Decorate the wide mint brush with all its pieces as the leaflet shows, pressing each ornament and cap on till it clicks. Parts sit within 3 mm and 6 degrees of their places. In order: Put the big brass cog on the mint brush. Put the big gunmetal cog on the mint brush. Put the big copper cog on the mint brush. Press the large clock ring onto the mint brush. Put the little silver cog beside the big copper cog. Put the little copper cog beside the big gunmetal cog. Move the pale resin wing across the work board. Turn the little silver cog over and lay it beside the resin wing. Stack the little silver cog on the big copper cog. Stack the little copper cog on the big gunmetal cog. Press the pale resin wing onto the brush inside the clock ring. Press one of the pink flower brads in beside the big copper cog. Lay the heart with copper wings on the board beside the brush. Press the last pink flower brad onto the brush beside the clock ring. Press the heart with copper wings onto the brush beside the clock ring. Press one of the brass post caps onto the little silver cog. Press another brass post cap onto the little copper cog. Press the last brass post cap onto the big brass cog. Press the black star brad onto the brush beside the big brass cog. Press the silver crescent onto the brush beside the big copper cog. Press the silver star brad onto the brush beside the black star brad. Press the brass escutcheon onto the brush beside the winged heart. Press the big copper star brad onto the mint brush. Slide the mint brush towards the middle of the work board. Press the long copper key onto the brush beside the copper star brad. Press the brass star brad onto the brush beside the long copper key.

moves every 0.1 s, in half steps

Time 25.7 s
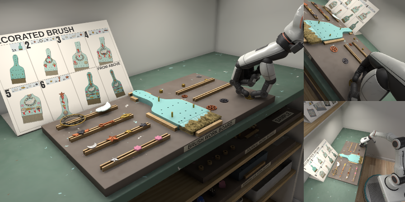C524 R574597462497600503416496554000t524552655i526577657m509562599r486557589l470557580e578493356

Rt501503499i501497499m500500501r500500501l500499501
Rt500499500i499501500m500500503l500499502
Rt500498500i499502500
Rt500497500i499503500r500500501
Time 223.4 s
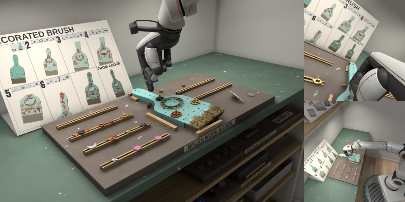C524 R494579448500600500458500591000t533564616i524569677m509562606r486557595l469555585e551480331

R502524482500486500500i500499500
R498528482500484500500
R495528486500484500500
R497528492498484501500
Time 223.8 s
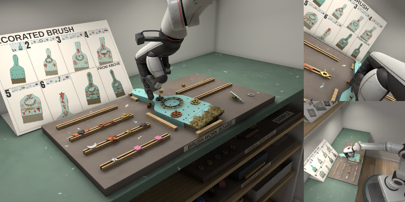C524 R494585445500600500448500586000t530562614i524568677m509562606r486557594l469555585e551480331

R501522497498488501500
R500514500
R500508500501500502500
R498504501
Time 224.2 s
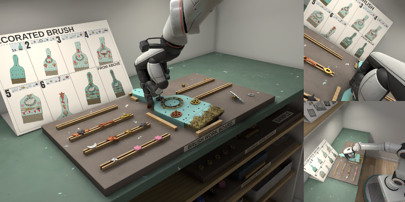C524 R493589445500600500444500583000t530562614i524568677m509562606r486557594l469555585e551481334

R498500504
R495498506
R495498506
R496498505
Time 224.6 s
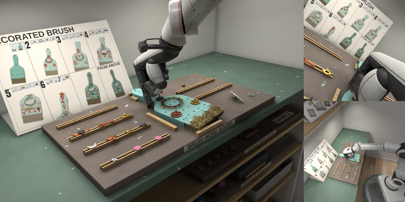C524 R493589446499600500444500583000t530562614i524568677m509562606r486557594l469555585e550481335

R496498505
R495498503
R496494505500496500500
R498490504500492500500
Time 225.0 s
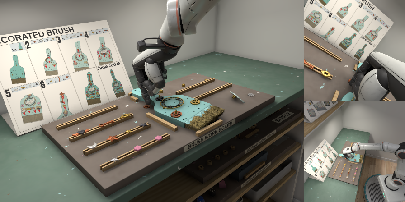C524 R491589448500600500443500582000t530562614i524568677m509562606r486557594l469555585e550482336

R501484504500482500500
R502478506500472500500
R504474509500466500500
R504476509498464501500
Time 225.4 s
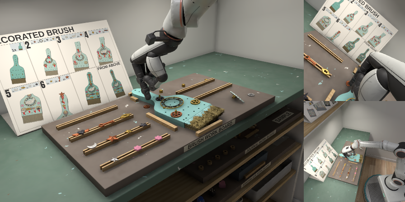C524 R492585449501600500429500570000t530562614i524568677m509562606r486557594l469555585e550483339

R503482508499462503500
R503488505499462503500
R503492505498464501500
R502494503498464501500
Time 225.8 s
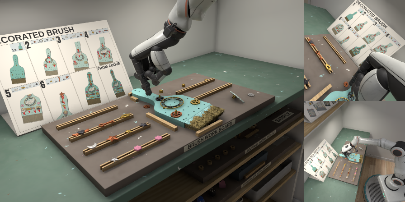C524 R492583451500600500414500551000t530562614i524568677m509562606r486557594l469555585e551486345

R502498503498464501500
R501498502498464501500
R501500502500462500500
R503500501500464500500
